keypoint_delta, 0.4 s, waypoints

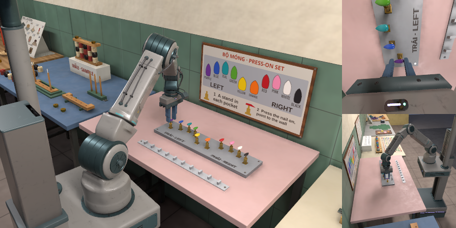R 4 695 1334, 0 100 1, -68 0 -73, 28. Base. Camera 1581, 0 45 89, 100 -1 0

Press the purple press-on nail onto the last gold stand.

R500496500481500479519499520 B500500500
